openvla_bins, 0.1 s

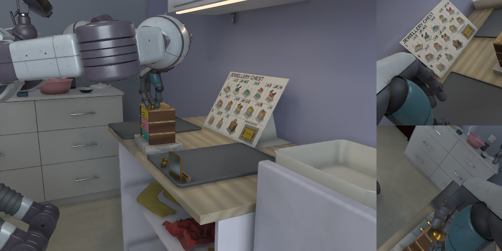R -126 -83 1215, 2 96 29, -66 -20 72, 21, tips 21 37 153, 34 79 154, 9 79 154. L -273 -254 1581, 5 97 23, -100 3 9, 28, tips 22 -34 153, 34 -83 155, 9 -82 154. Base. Camera 388, 0 -97 -23

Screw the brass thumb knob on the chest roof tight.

128 128 128 128 89 119 45 128 128 128 128 128 128 128 128 128 128 128 128 128 128 128 61 128 128 128 128 128 128 128 128 128 128 128 128
